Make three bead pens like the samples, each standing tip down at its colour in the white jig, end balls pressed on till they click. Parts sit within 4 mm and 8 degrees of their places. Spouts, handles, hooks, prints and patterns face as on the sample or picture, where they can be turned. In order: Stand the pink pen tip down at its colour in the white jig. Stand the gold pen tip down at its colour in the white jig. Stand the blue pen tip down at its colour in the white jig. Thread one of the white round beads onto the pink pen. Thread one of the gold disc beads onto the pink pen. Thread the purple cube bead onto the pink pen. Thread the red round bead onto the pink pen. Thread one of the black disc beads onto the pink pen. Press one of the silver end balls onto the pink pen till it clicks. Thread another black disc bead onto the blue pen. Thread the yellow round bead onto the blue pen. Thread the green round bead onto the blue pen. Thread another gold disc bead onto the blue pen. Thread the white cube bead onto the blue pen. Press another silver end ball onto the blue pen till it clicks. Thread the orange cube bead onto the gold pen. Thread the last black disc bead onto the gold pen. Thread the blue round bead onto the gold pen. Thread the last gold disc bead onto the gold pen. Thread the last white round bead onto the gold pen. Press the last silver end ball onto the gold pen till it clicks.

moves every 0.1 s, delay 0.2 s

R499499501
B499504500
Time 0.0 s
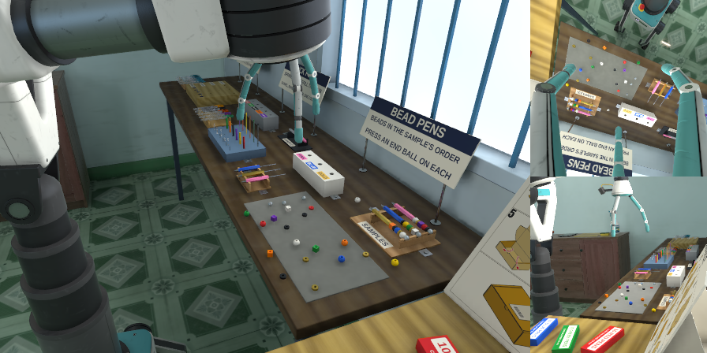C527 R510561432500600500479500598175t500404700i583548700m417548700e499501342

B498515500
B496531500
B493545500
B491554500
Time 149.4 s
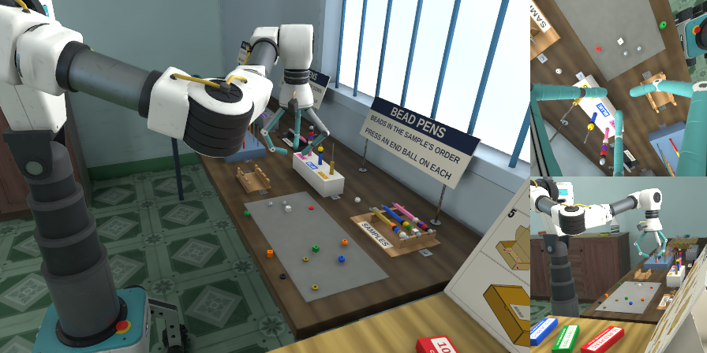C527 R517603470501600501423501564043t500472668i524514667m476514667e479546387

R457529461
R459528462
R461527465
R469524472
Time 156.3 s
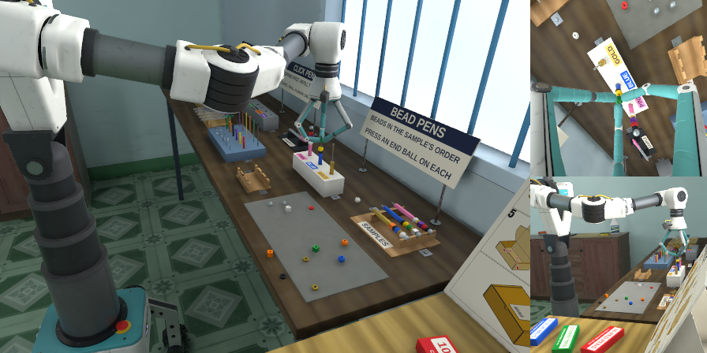C527 R539603491500600500423500564009t500490666i509506667m490506667e481537419

hold
hold
R498500501t500502499i497498499m504497498
Rt500501499i499499499m502499499
R498500500t500499500i501500500m499500500
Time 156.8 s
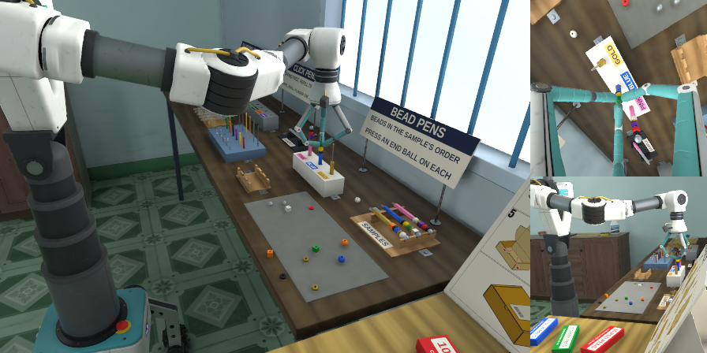C527 R539605491500600500423500564009t500490666i509506667m490506667e481538419

Rt500499500i501501500m499501500
Rt500498500i501501500m498501500
R499498500t500498500i502501500m498501500
R499491501t500494500i505503500m495503500e502492501
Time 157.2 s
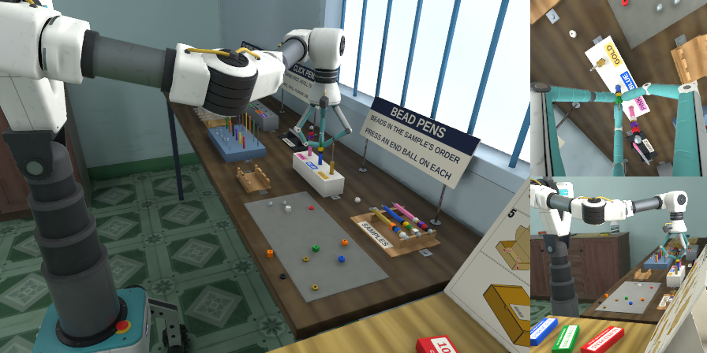C527 R539606491500600500423500564012t500489667i511506667m489506667e481538419

R499481501t500489500i509505500m491505500
R499465501t500487500i511506500m490506500
R498455497t500491501
R495462483
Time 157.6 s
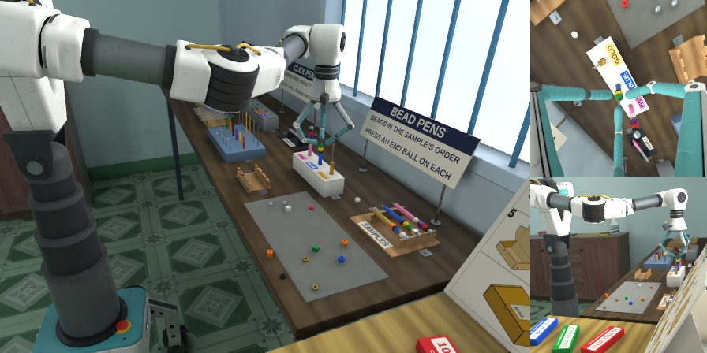C527 R539602491500600500423500564030t500479667i518511667m481511667e481536419

R492479466500499500500
R489500450
R488513442
R487519439499499500500
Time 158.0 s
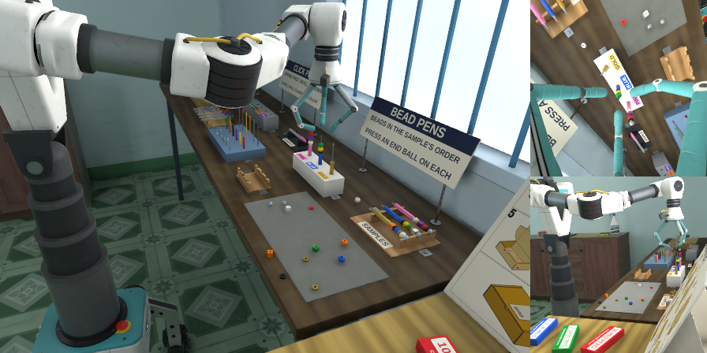C527 R537592481501600500422501563042t500472668i524514667m476514667e483534407

R487522439
R487522439499499500500e488513440
R487522439
R486522439500499500500
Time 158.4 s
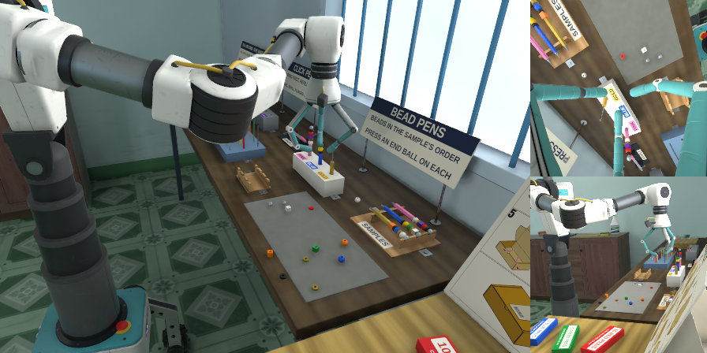C527 R533598462501600500422501562042t500472668i524514667m476514667e481539390

R486523439499498500500
R487522439
R487522439
R487522439
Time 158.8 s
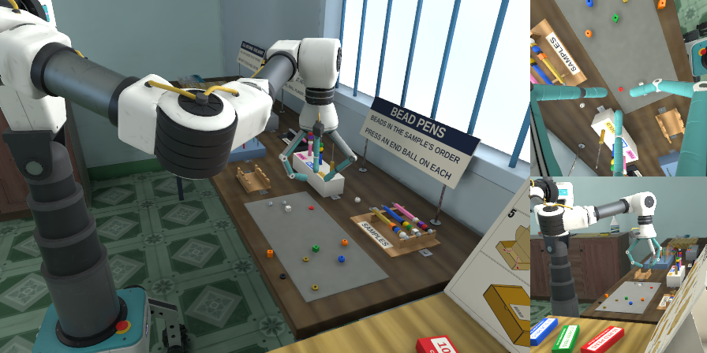C527 R528607438502600499421502561042t500472668i524514667m476514667e473544365

R487522439500499500500
R487522440
R488522443499499500500
R490521454499499500500
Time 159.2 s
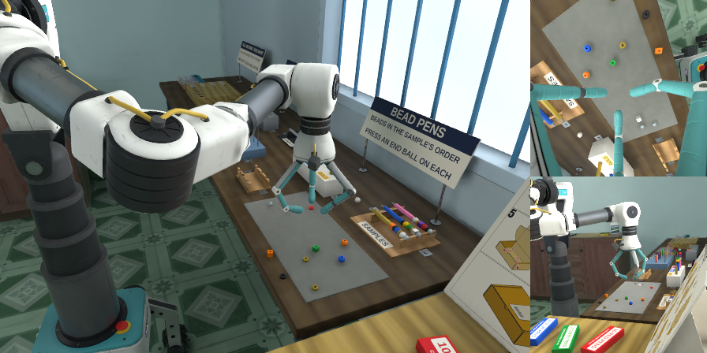C527 R524616417502600500420502560042t500472668i524514667m476514667e462545347

R492519466
R494515479
R496511486
R498507493
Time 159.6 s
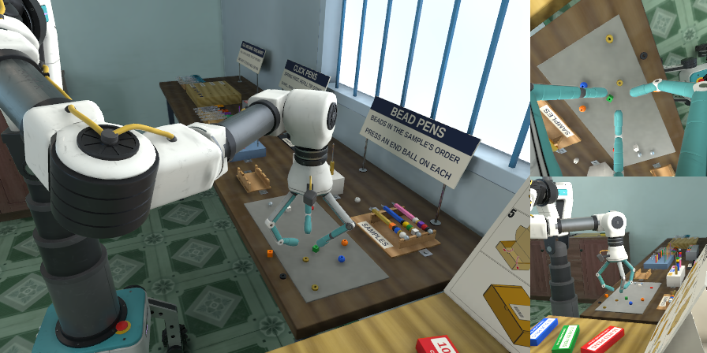C527 R521622403502600499420502559042t500472668i524514667m476514667e456544339

R499505495
hold
hold
hold
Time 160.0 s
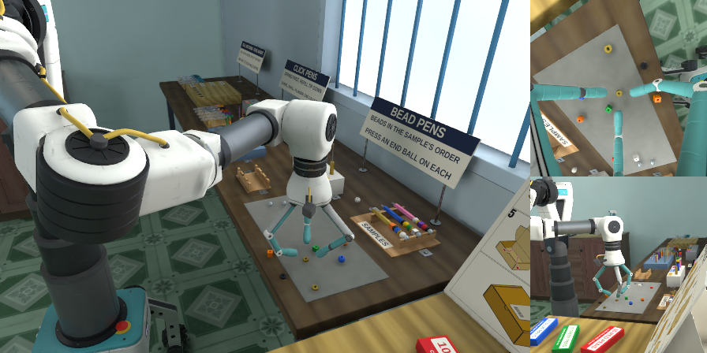C527 R520625400502600499420502559042t500472668i524514667m476514667e453545337

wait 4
R498504501t500505500i496498500m504498500
R498510501
R498513501t500505500i496498500m504498500
R499511501t500505500i496498500m504498500
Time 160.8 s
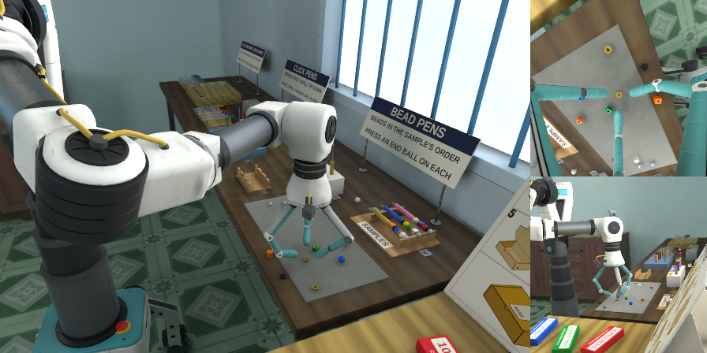C527 R520627400502600499420502559035t500477668i521512667m479512667e453545337

R499506501t500505500i496498500m504498500
Rt500505500i496498500m504498500
Rt500505500i496498500m504498500
R499499500t500505500i496498500m504498500
